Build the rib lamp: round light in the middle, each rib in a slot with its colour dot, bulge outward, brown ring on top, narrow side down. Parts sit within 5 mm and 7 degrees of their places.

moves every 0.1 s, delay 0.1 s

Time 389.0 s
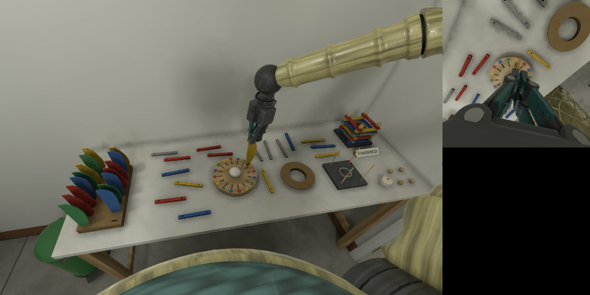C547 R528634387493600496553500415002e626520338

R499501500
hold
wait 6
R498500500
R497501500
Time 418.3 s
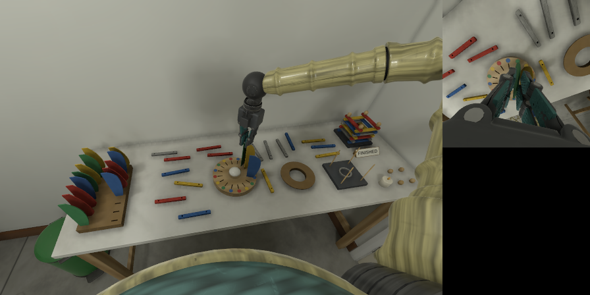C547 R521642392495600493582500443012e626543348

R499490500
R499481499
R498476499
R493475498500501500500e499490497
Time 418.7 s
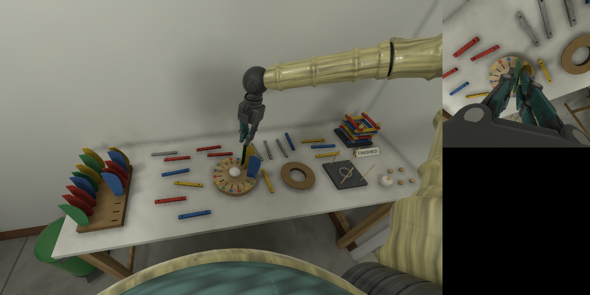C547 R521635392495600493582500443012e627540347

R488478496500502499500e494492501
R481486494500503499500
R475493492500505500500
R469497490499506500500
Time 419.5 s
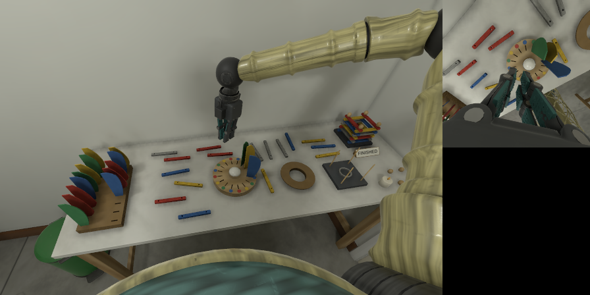C547 R498628385495600493572498431012e612532354

R438499480500511500500e446487519
R434499479500512500500e440488518
R432499478500513500500e437489516
R431499478499513501500
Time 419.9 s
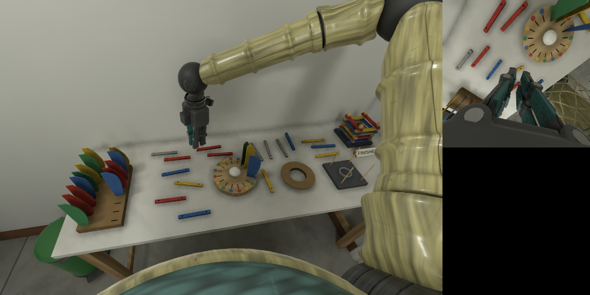C547 R471628375495600493559497419012e588526362

R431500478499513501500
R431500478500513500500e432493505
R432499478500512500500e434496502
R436499480500511501500e439497499
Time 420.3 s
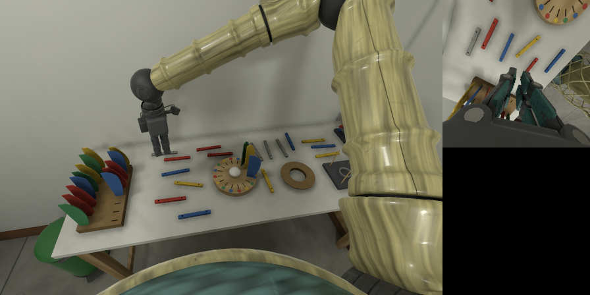C547 R437628364495600493540495409012e551521366

R441499482500511501500e444498497
R449500484499510501500e451500495
R454501486500508501500e457501494
R461504488500507501500e463503494
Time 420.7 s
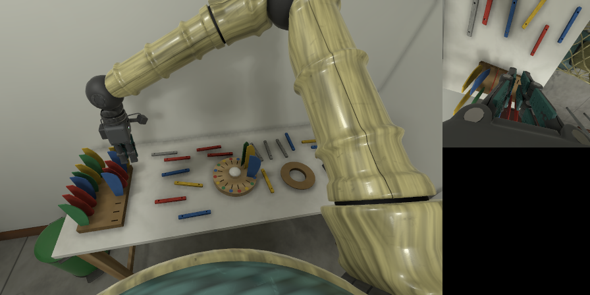C547 R414629356494600493527495404012e528521364

R467507490500506501500e468505495
R474510493500505501500e475507497
R480511494500504501500
R487509496500503500500
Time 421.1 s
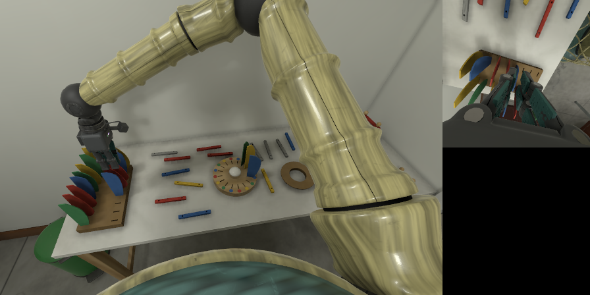C547 R402633352493599493519494402012e515524362

R493505498
R497502499
hold
hold
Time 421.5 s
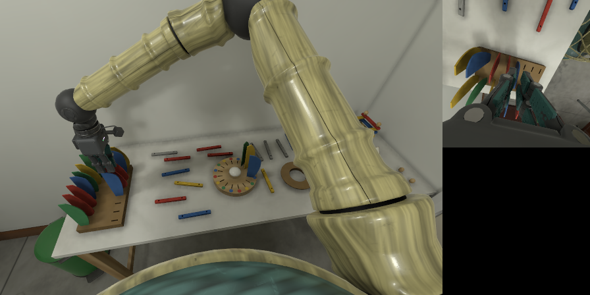C547 R400634351493599493517494402012e513525361

hold
hold
R500500498
R500502497
R500506497501500501500
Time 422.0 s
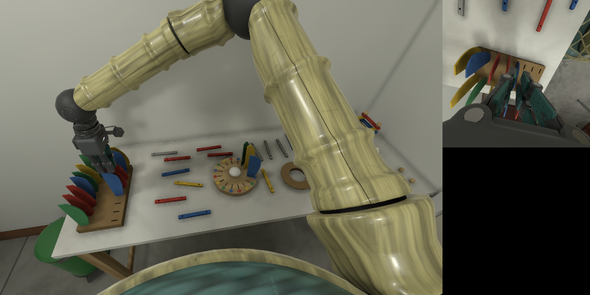C547 R400635351493599493518494402012e513525361

R500510498
R500514498
R500516498e496510503
R500512499
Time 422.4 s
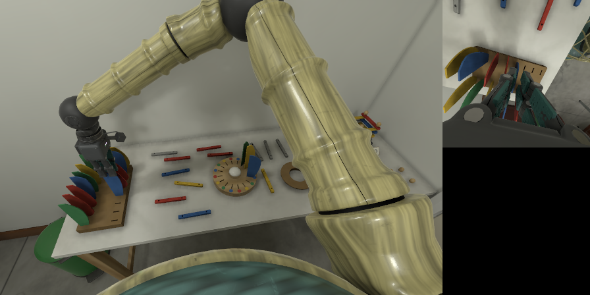C547 R400640350492599494518495402012e512525361

R500507500
R500503500
hold
hold
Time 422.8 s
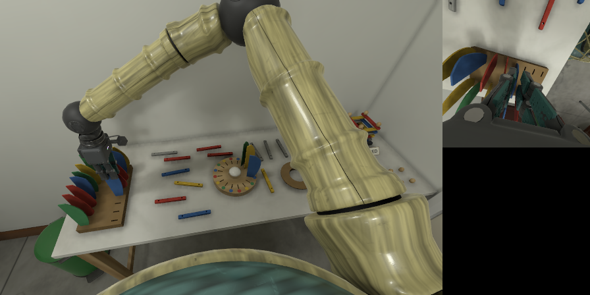C547 R400643350492599494518495402012e511528362

hold
R500499500500500500488
hold
hold
hold
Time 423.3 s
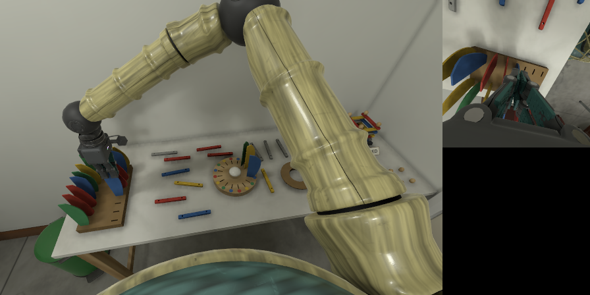C547 R400642350492599494518495402003e511528362

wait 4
R500496500
R500491500
R500482500
R502473502e509489498
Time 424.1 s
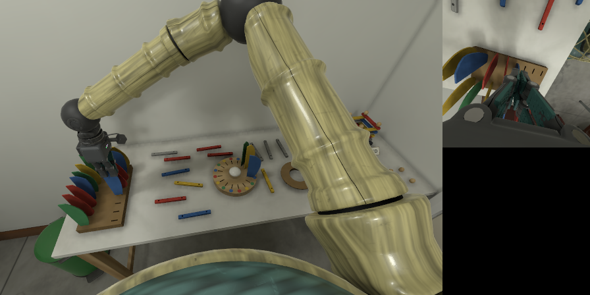C547 R400638350492599494518495402003e512525361

R506463504500498499500e516485498
R511455506500497500500e522482498
R517449509500495500500e530479498
R524447511499493500500e535480498
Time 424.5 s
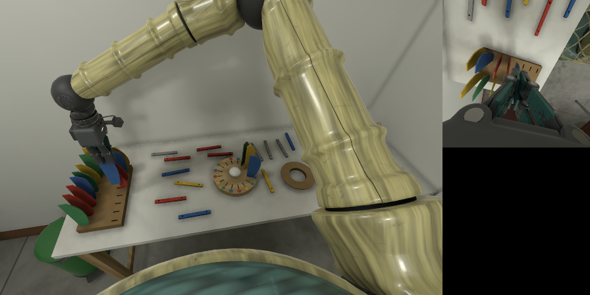C547 R404623352492599494521496402003e518520361

R530452513499491500500e540484499
R537461515500489499500e543489500
R543471517500487499500e547494502
R549479519500485500500e552500504
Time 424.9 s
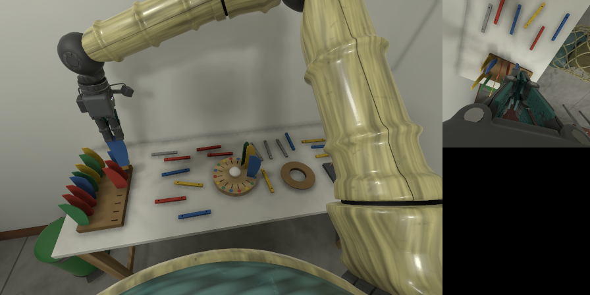C547 R418603359493600493535496406003e535512360

R557489522500483500500e558506505
R563496523500482499500e561511504
R567500524500481499500e564515501
R569501525501480500500e565518498
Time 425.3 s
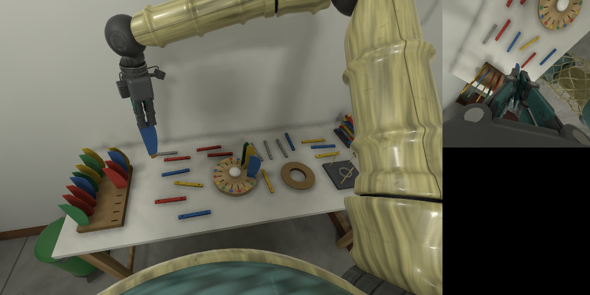C547 R443598368494600492558497418003e560514362

R570501525501479500500e566519494
R570500525500479500500e563519491
R568501524500480500500e559519488
R564501523500481500500e554519486
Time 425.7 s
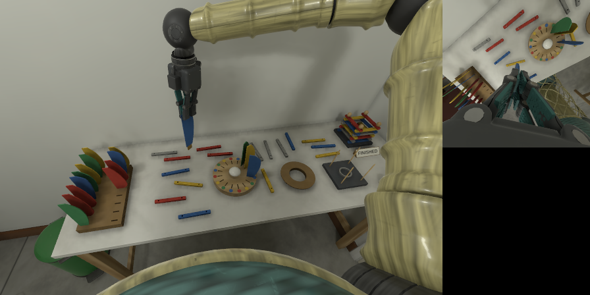C547 R477598381495600492582500443003e596524358

R559501521500482499500e547518486
R553501519500484499500e540516486
R545504516500486500500e533515487
R540508514500488500500e529515488
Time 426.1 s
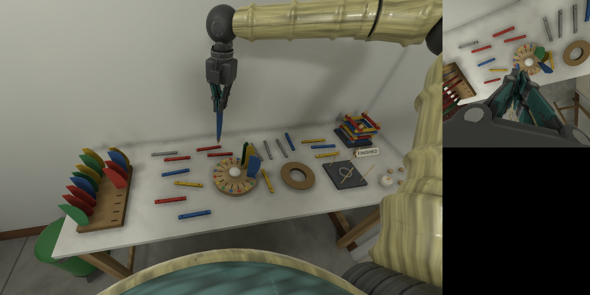C547 R498598389496600491592500462003e611530354

R532515512500490500500e522515492
R526523509500492499500e517516495
R519533507500494499500e513518498
R514540505501496500500e509519500
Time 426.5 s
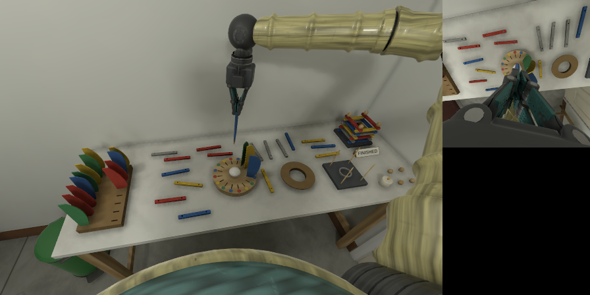C547 R512608395497600491597501476003e623539350

R508545502501498500500e505518503
R503545500500499500500e501517505
R500539500e499513505
R499530500e500512504
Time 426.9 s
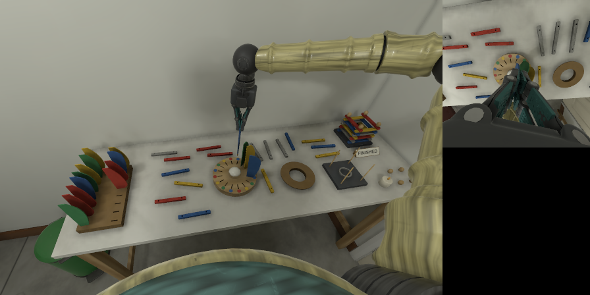C547 R514627395497600491598501478003e624546351

R499519499
R500512499
R500505499
R499501499
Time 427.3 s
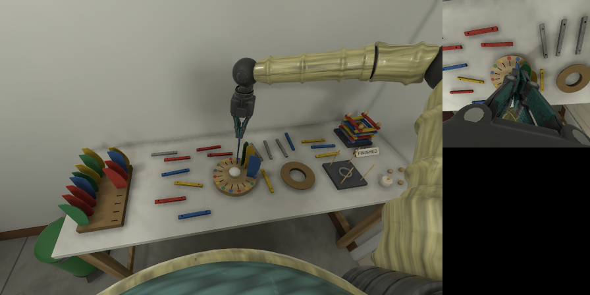C547 R514634395497600491598501478003e623549352

hold
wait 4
R500501500
R501503500
R500504500
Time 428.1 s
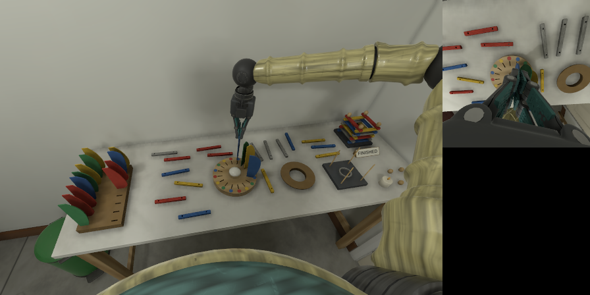C547 R515634395497600491598501478003e623549353

R500504500
R500504500
R499504500
R499504499
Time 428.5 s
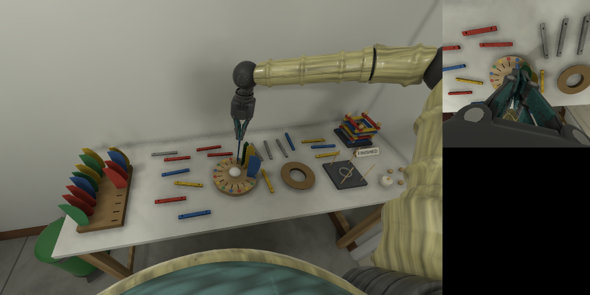C547 R515636396497600491598501478003e623550353

R500504499
R500505500
R499506500
R499507500
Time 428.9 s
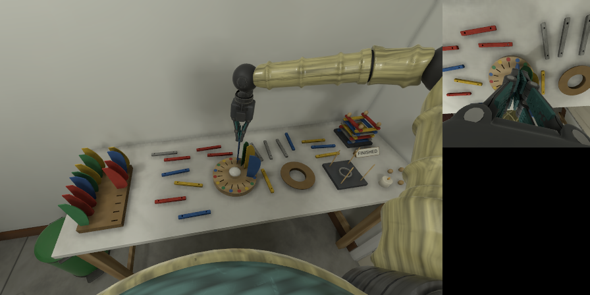C547 R514639396497600491598501478003e623550353

R500507500
R500506499
R500505499
R499504500
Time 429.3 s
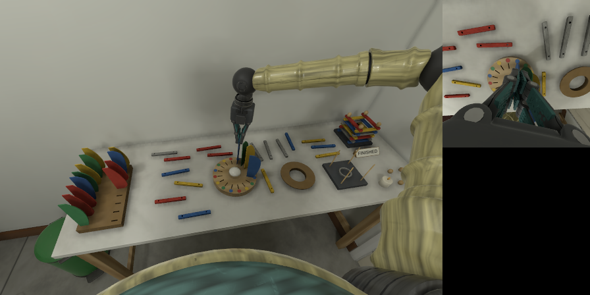C547 R515642395497600491598501478003e622551354

R499503500
hold
hold
hold
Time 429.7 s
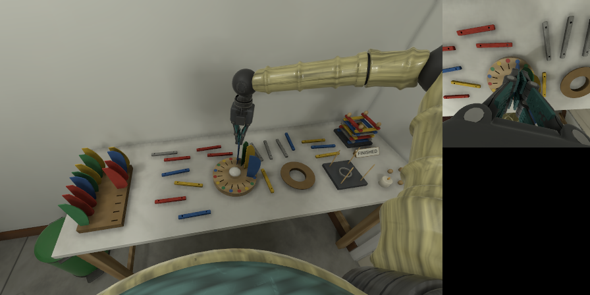C547 R514642396497600491598501478003e622551354

hold
R500501500500500500510
R500501499500500500506
hold
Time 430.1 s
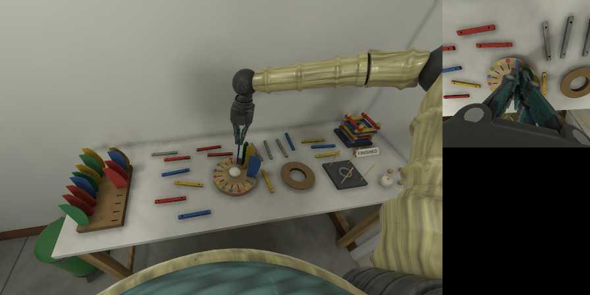C547 R515642396497600491598501478013e622551354

hold
R499499500
hold
hold
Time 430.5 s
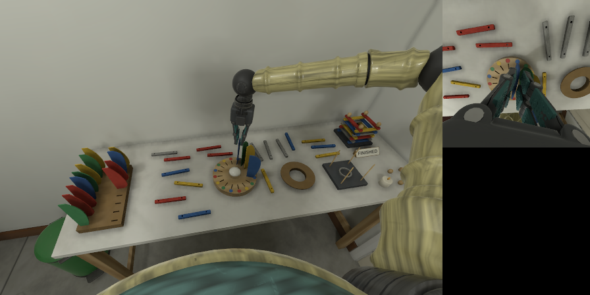C547 R514642396497600491598501478012e622552354

hold
hold
hold
hold
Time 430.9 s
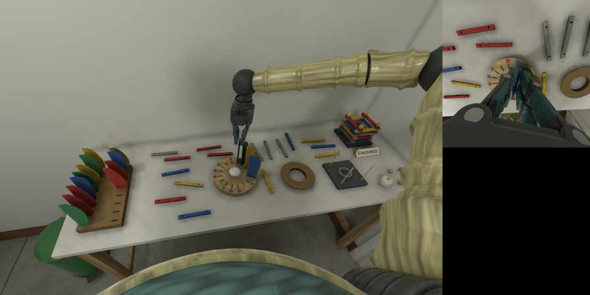C547 R514642396497600491598501478012e622551354

R500496500e502502499
R500491500
R499482499
R497475498
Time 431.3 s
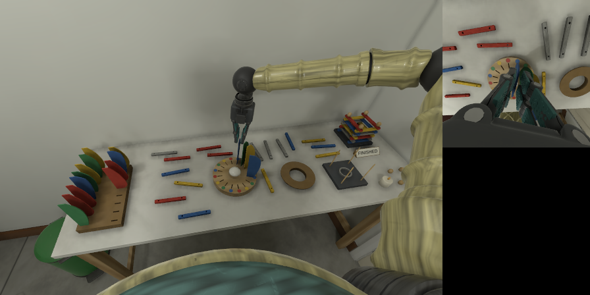C547 R514639396497600491598501478012e623551353

R493474498500502500500
R488479496500503500500e496492501
R482486495500505500500e490494505
R477493493500507500500e485494508
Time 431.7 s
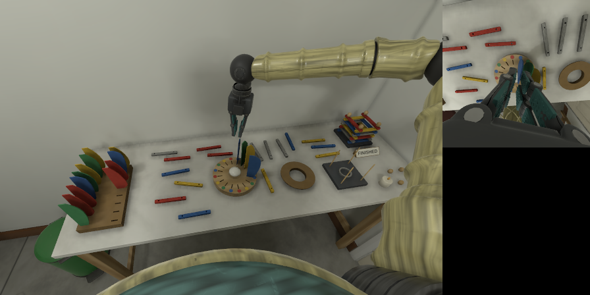C547 R511629394496600491597501475012e622547353

R471498490500508500500e480494511
R465499488500510500500e476493513
R458500486501512500500e470492515
R453500485501513500500e465491516
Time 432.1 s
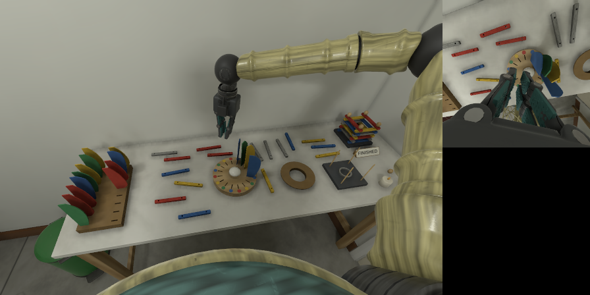C547 R497628390496600492592501462012e613544357

R446500483501515501500e459490517
R441499481501517501500e453488517
R437499479501518501500e446488517
R435499478500519501500e442488515
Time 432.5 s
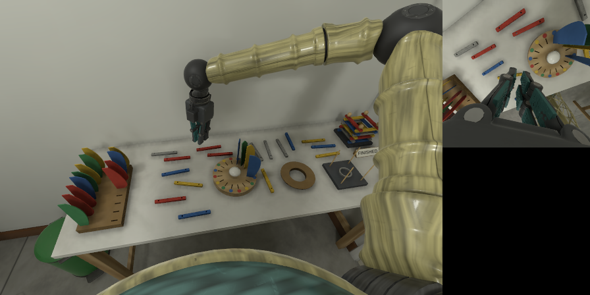C547 R470629380493600494579502438012e588538367

R434500478500520501500e439488512
R434500479501520501500e437488508
R434499479501519501500e436489505
R435499479501518501500e437491502
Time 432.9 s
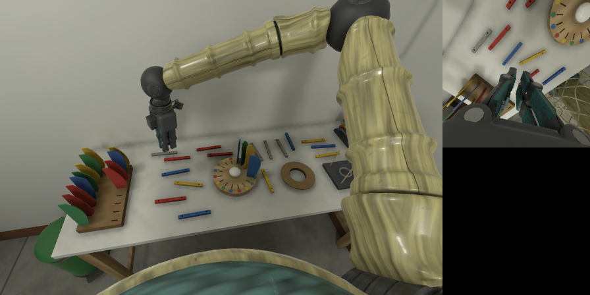C547 R445629371492600496560502420012e568534370

R439499480501517501500e440492499
R445499482501516501500e445493496
R452499485501515501500e451494494
R457501487501513501500e456496493
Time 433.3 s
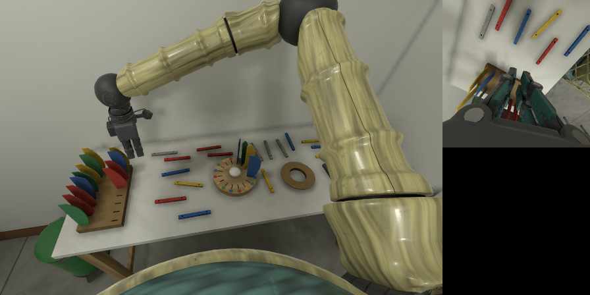C547 R417629362491600499535502406012e535530369

R463504489501511501500e462498493
R469507490501509501500e468503495
R475509492501507501500
R481510494501505501500
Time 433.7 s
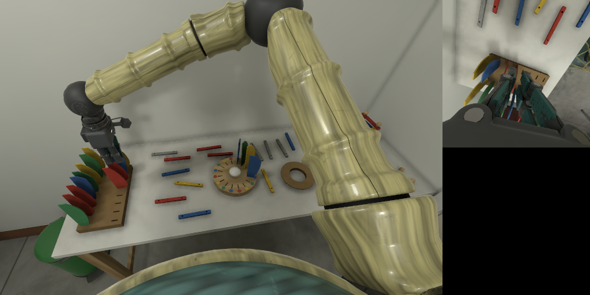C547 R403632357491600502521503402012e520530366

R488507496500504501500
R493504497
R497502499500501500500
hold
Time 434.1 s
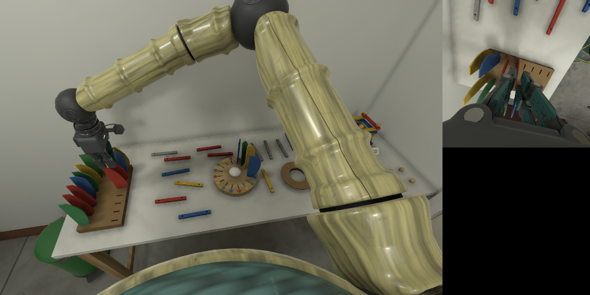C547 R399634356491600502518503402012e516531365

hold
hold
hold
hold
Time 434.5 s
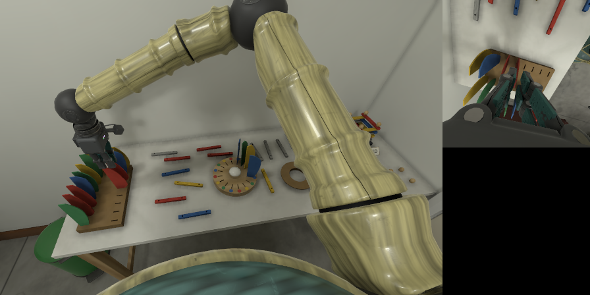C547 R399634356491600502517503402012e516531365

R500500499
R500502498
R500506499501500500500
R500511500
R500515500e498510503
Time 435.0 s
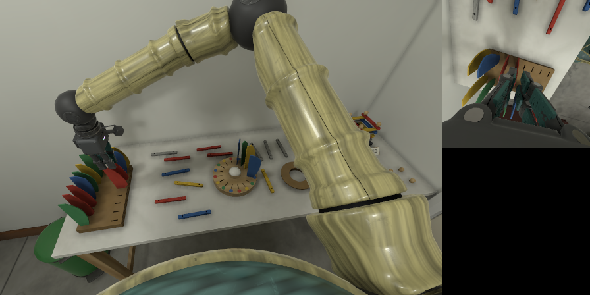C547 R399635355491600502517504402012e515531365

R500516500
R500513500
R500507500
R500503500
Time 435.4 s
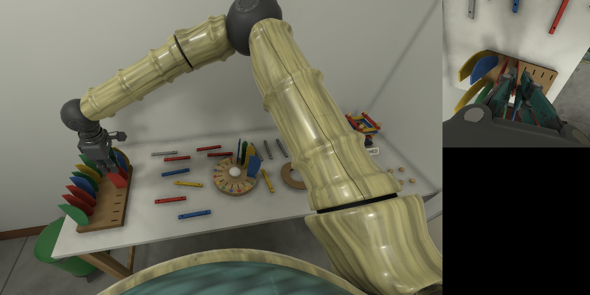C547 R399641355491600503517504402012e514535366

R500501500
hold
hold
R500499499500500500488
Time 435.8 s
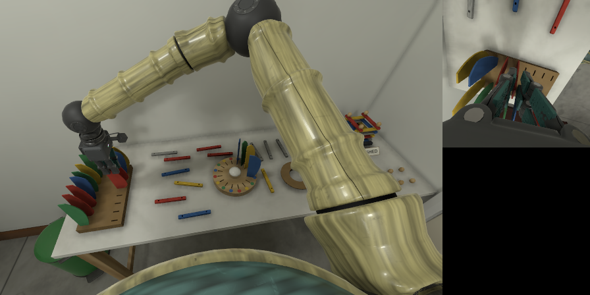C547 R399642356491600503517504402012e514535366

hold
R500500500
hold
hold
hold
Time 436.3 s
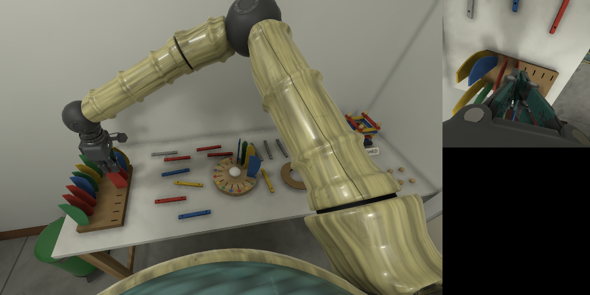C547 R399642356491600503517504402002e514535366

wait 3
R500501500
hold
hold
R500497500
R500491500
R501481500
R502473499e509488498
R506463499e515484498
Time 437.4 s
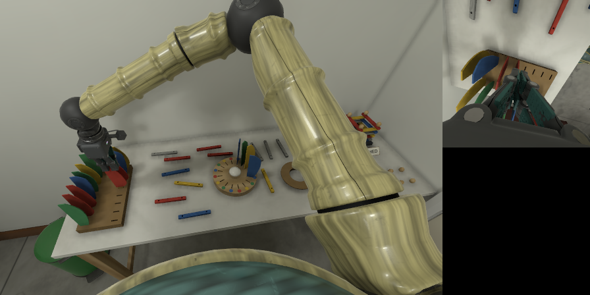C547 R400638356491600503517504402002e515532365

R512456501e521479497
R518448501e528474495
R525447501499500500500e534473495
R531452503e539476495
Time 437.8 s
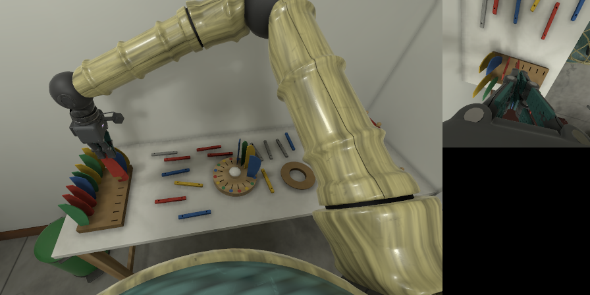C547 R406616356490599503517505402002e528520363

R537461505e542481496
R544471507e547487498
R550479509499500499500e552491498
R557489510e557497498
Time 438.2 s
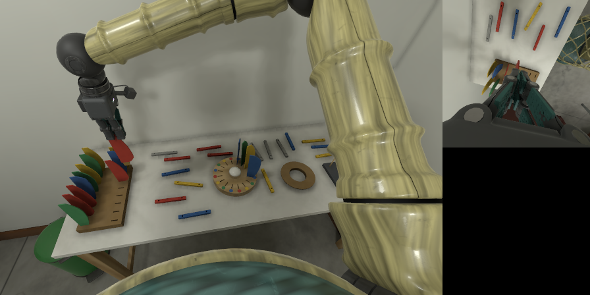C547 R423601359490599503517504402002e549514362

R562496511498500499500e562502497
R566499513e566505495
R570500513e569508491
R571501512499500499500e570510487
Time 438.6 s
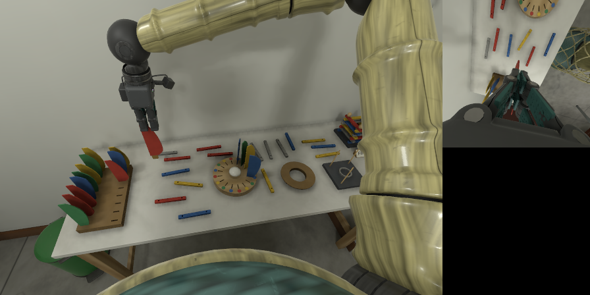C547 R446598363490599501517503402002e570514361

R571501512e569513484
R570501513499500499500e568515481
R570501513e566518477
R568501512499500499500e562520475
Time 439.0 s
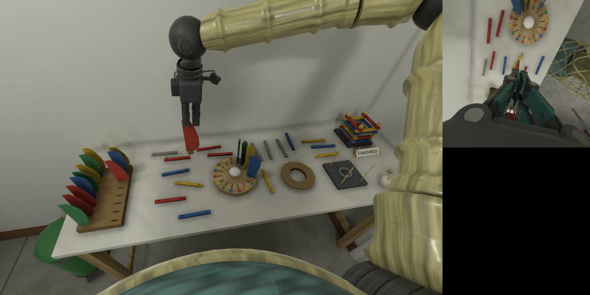C547 R477598369490599501517502402002e601520354

R565500512499500499500e557520473
R559501511e550519473
R552502509499500499500e542520475
R545503508e534518478
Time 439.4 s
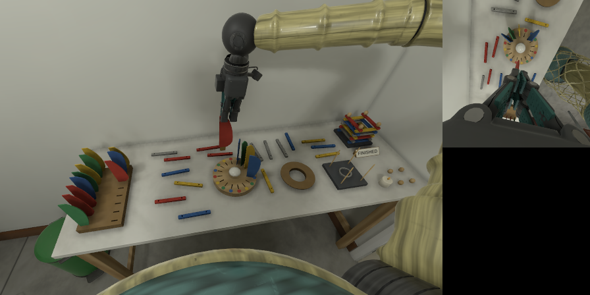C547 R505598375490599500518501402002e626529342

R540507507e528517481
R533515506e523517485
R527523505499500499500e518519490
R520533504e512519495
